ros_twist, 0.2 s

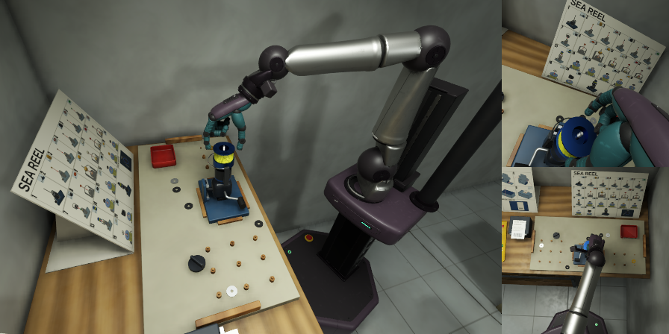R 492 -231 1084, 10 15 -98, 85 -53 1, 44, tips 15 6 124, 15 88 125, 6 44 74, -10 40 66, -21 39 59. Base. Camera 809 232 1484, -52 -57 -64, -79 61 9

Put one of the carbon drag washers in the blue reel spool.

twist: {linear: {x: 0.004, y: 0.000, z: 0.040}, angular: {x: 0.00, y: 0.00, z: 0.00}}
gripper: {position: 0.044}
thumb: {thumb_x: 0.000, thumb_y: 0.000, thumb_z: 0.000}
index: {index_x: 0.000, index_y: 0.000, index_z: 0.000}
middle: {middle_x: 0.000, middle_y: 0.000, middle_z: 0.000}
ring: {ring_x: 0.000, ring_y: 0.000, ring_z: 0.000}
little: {little_x: 0.000, little_y: 0.000, little_z: 0.000}
cmd_vel: {linear: {x: 0.000, y: 0.000}, angular: {z: 0.00}}
